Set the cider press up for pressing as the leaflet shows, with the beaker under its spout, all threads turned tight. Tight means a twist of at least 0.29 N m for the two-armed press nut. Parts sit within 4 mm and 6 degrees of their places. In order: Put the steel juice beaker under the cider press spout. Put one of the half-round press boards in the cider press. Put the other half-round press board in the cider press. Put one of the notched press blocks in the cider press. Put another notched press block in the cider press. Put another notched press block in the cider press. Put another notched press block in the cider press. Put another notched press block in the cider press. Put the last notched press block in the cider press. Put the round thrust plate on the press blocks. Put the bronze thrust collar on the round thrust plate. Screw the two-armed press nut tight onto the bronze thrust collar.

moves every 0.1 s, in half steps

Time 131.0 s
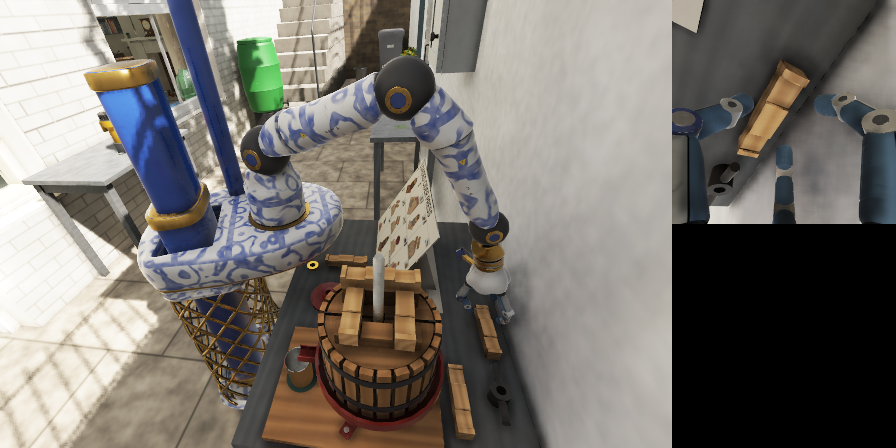C535 R581655373520598497597480484062t500461647i533520646m467520646e523526383

R507514495
R514528489
R513536488500498500500
R506536492
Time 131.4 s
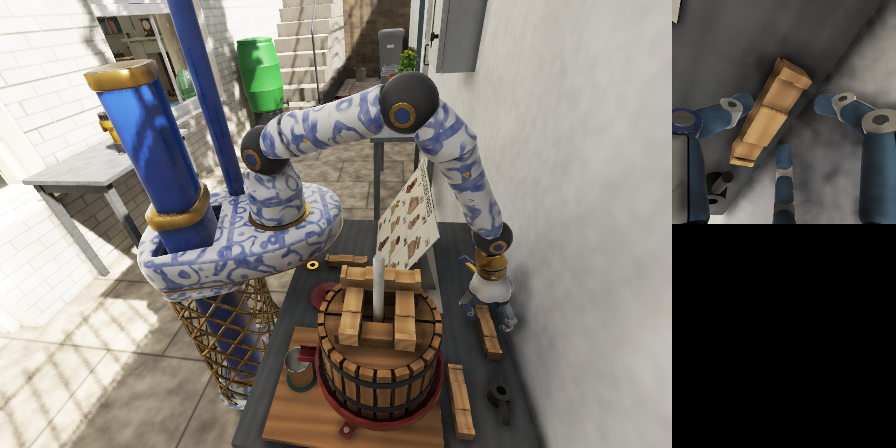C535 R583661371519598497597481484062t500461647i533520646m467520646e525531381

R504536497
R503532499
R500518500
R498506499
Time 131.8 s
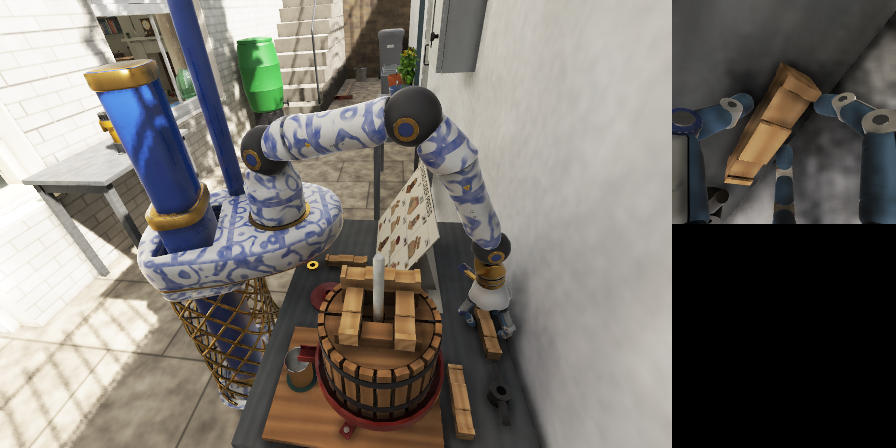C535 R583667371519598497597480484062t500461647i533520646m467520646e527536381

hold
R500500500t500503500i498498500m502498500
Rt500508500i494496500m507496500
Rt500512500i490494500m510494500
Rt500512500i490494500m510494500
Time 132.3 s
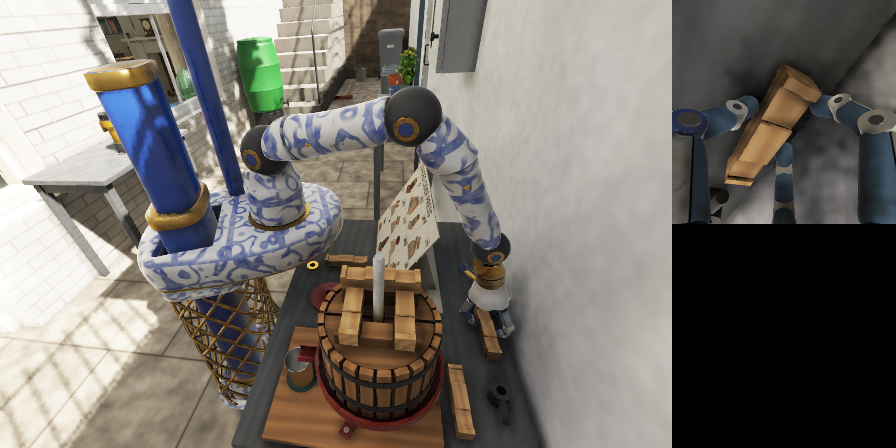C535 R583667371519598497597480484050t500467647i529517646m472516646e527537381

Rt500512500i490494500m510494500
Rt500501500m504498500
Rt500509496i491493495m510493495
Rt500518491i482487489m519486488
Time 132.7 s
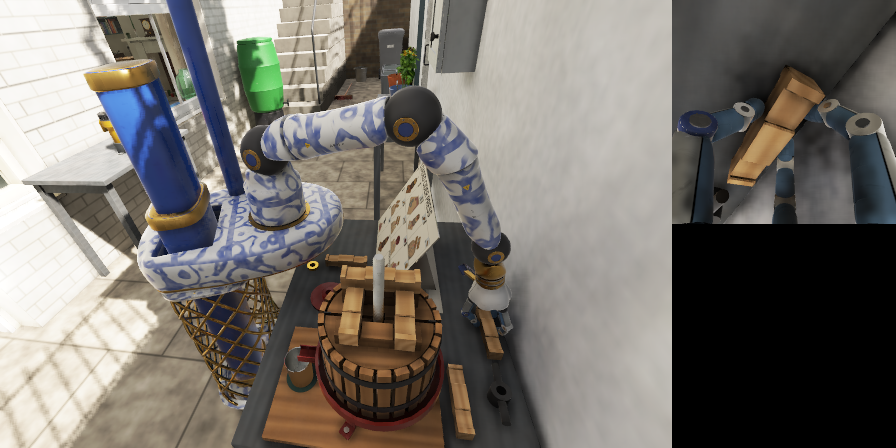C535 R583667371519598497597480484037t500471647i521514647m479514647e527536381

Rt500525488i475484483m526483483
Ri480485486m521485486
Rt500527487i486485491m514485490
Rt500526488i490486492m511485491
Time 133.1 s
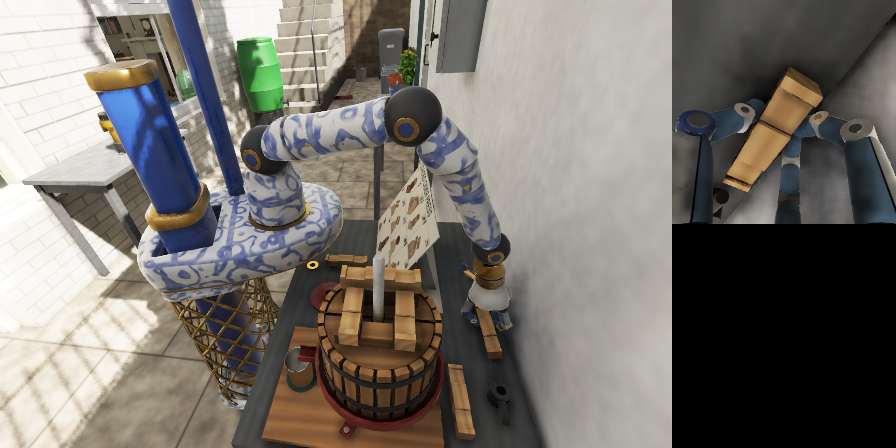C535 R583667371520598497597480484021t500472647i507512640m494512640e527537381

hold
R500496500
R496478498
R494456495
